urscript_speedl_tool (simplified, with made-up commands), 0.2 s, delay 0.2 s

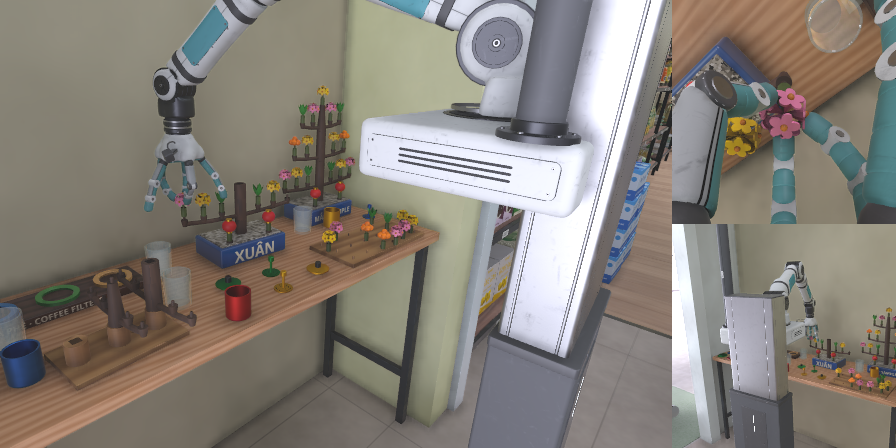R -344 316 998, 0 100 0, -66 0 75, 28, tips 0 -21 146, 89 -29 146, 13 18 146, -13 18 146, -89 -29 145. Base. Camera 500, 2 34 94, 100 -5 0

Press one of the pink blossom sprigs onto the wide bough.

speedl(in_tool([0.003, 0.002, 0.021, 0.00, 0.00, 0.00]), a=5)
rq_move(235)
set_thumb([0.000, 0.000, 0.000])
set_index([0.000, 0.000, 0.000])
set_middle([0.000, 0.000, 0.000])
set_ring([0.000, 0.000, 0.000])
set_little([0.000, 0.000, 0.000])
set_base([0.000, 0.000, 0.00])
